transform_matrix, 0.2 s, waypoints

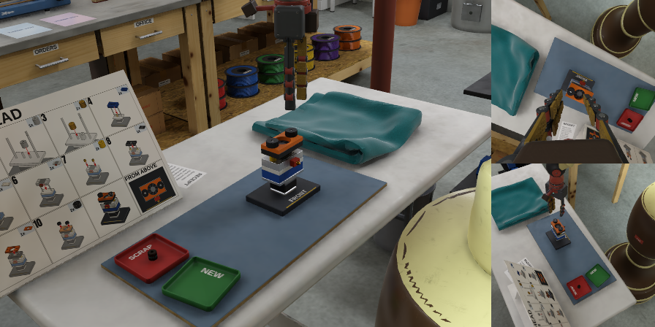R 541 -323 232, 1 0 -100, -37 93 0, 45. Camera 4 551 631, 53 -70 -47, -81 -58 -6
matrix: -0.931 -0.365 0.011 0.541 -0.365 0.931 -0.001 -0.323 -0.010 -0.005 -1.000 0.232; gripper: 0.045

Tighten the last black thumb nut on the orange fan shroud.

matrix: -0.931 -0.365 0.006 0.526 -0.365 0.931 0.002 -0.313 -0.006 0.000 -1.000 0.273
